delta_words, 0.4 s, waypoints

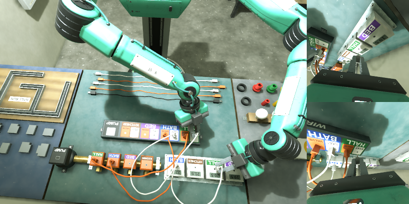R 158 667 191, 24 82 -51, 90 0 43, 12. L 233 658 67, -55 81 -20, 35 0 -94, 12. Base. Camera 747, 0 90 44, 100 0 0

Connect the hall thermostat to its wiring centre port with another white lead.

R right 1 down 14 close 12 L right 2 down 19 away 1 tipleft 1 close 12 B500500500
